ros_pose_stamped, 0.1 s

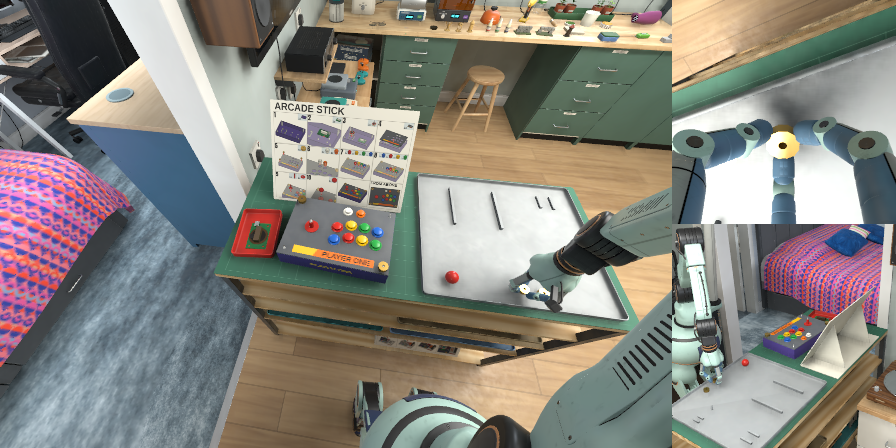R 341 -229 31, 0 0 -100, 77 63 0, 20, tips 0 -19 146, 15 9 145, -16 9 146. Base. Camera 43 219 673, 56 7 -83, 13 -99 0
pose: {position: {x: 0.3405, y: -0.2291, z: 0.0312}, orientation: {x: 0.429, y: 0.903, z: 0.001, w: 0.002}}
gripper: {position: 0.0201}
thumb: {thumb_x: 0.0000, thumb_y: -0.0186, thumb_z: 0.1457}
index: {index_x: 0.0148, index_y: 0.0085, index_z: 0.1454}
middle: {middle_x: -0.0162, middle_y: 0.0090, middle_z: 0.1459}
base: {forward: 0.0000, left: 0.0000, turn_left: 0.000}

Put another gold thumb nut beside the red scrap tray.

pose: {position: {x: 0.3412, y: -0.2107, z: 0.0584}, orientation: {x: 0.327, y: 0.945, z: 0.002, w: 0.002}}
gripper: {position: 0.0053}
thumb: {thumb_x: 0.0000, thumb_y: -0.0117, thumb_z: 0.1425}
index: {index_x: 0.0061, index_y: 0.0035, index_z: 0.1407}
middle: {middle_x: -0.0058, middle_y: 0.0034, middle_z: 0.1408}
